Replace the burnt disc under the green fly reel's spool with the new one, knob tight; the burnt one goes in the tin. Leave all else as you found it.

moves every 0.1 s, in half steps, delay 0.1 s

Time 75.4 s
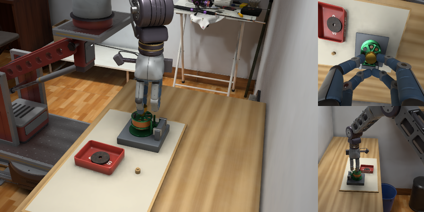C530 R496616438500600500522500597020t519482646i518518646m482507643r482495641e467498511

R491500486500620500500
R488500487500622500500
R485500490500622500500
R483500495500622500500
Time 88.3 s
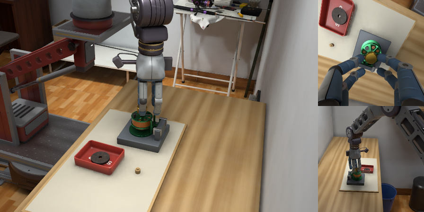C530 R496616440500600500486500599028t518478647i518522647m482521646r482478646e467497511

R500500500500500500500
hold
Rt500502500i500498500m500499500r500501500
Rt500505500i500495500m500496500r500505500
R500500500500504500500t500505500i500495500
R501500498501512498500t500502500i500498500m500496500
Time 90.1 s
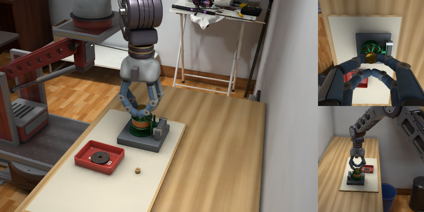C530 R490616435500600500588500453020t518482647i518519647m482506642r482494642e464499509

R487500512500624500500
R490500515500624500500
R493500517500622500500
R497500518500622500500
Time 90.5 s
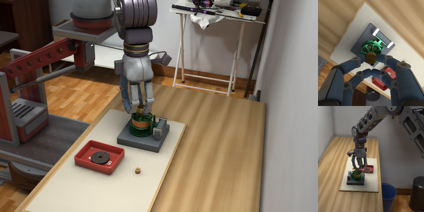C530 R488616438500600500520500402020t518482647i518518647m482506642r482494642e463496511

R502500518500624500500
R506500517500624500500
R509500516500622500500
R512500513500622500500
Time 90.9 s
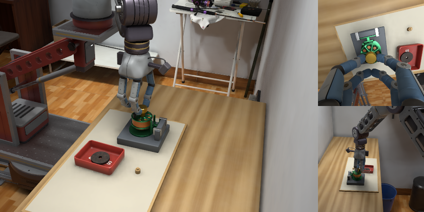C530 R489616442500600500436500423020t518482647i518518647m482506642r482494642e463494512

R515500510500622500500
R517500507500624500500
R518500503502624501500
R518500498502622501500
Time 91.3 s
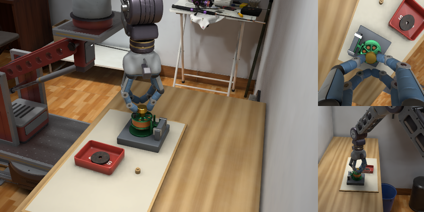C530 R492616444500600500400500501020t518482647i518518647m482506642r482494642e465494513

R517500494500622500500
R516500491500624500500
R513500490500616500500
R507500492500574500500
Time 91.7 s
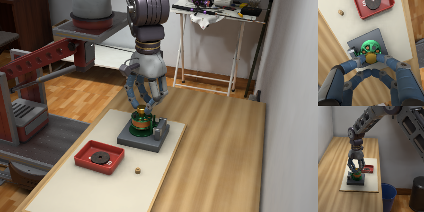C530 R495616442501600500436500577020t518482647i518519647m482506642r482494642e467496512

Rt501514494i499480492r500505497
hold
hold
Rt500507498i500490497m500497499r500503499
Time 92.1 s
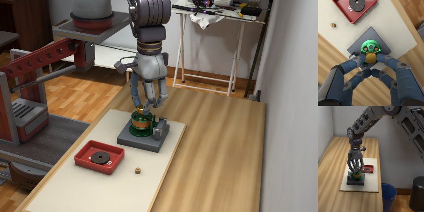C530 R496617442501600500446500584020t519482647i518519647m482506642r482494642e467496512

R500500500500498500500t499500500i500499500m500501500r500501500
R499500502499490502500t499499500i500501500r500500501
R499500504499474502500m500501500r500499500
R493500508500436500500t500499500i500501500m500501500
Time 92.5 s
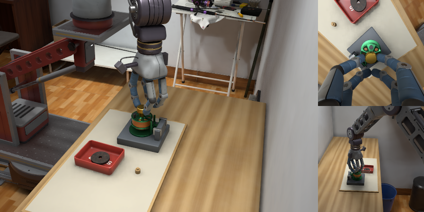C530 R496616442500600500442500581024t518480647i518520647m482508643r482493643e467496512

R487500510500400500500m500501500r500499500
R484500509500382500500t500497500i500503500m500503500r500497500
R483500506500378500500t500497499r500497500
R481498499501378498500i500501499m500503500r500496500
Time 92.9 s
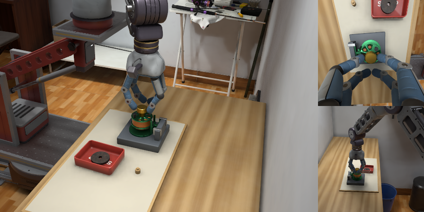C530 R492617444500600500401500512029t518478647i518523647m482510643r482491643e465494513

R482500497500378500500t500500499m500507502r500492502
R483500493500378500500t500501500i500499500m500509503r500491503
R485500490500376500500m500508503r500491503
R488500487500376500500m500506502r500494502
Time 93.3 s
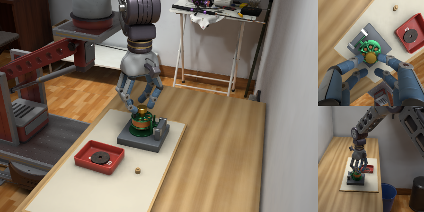C530 R489616442500600500428500431029t518477646i518522647m482518645r482482645e463494513

R491500484500378500500r500496501
R494500483500378500500m500502501
R498500482500378500500
R503500482500378500500
